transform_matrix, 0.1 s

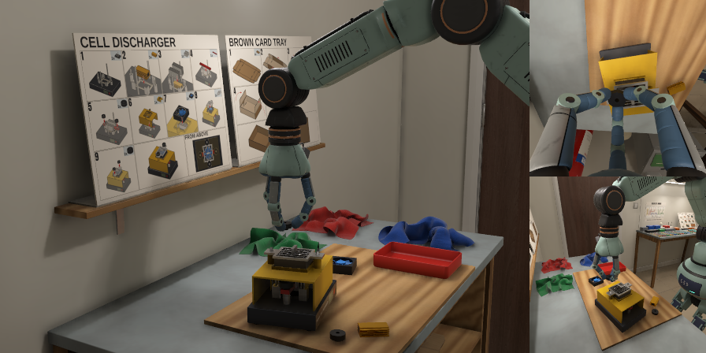R 569 20 171, 0 0 -100, -91 41 1, 21, tips 0 -20 146, 17 9 146, -15 8 146. Base. Camera -24 1043 495, 52 -83 -20, -85 -53 -1
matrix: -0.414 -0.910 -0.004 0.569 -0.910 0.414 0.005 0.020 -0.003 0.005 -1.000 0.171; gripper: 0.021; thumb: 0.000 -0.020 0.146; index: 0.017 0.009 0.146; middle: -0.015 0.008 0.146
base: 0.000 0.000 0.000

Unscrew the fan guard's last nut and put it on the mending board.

matrix: -0.751 -0.661 -0.009 0.554 -0.661 0.751 0.003 -0.026 0.005 0.008 -1.000 0.165; gripper: 0.006; thumb: 0.000 -0.011 0.142; index: 0.005 0.002 0.141; middle: -0.004 0.001 0.140
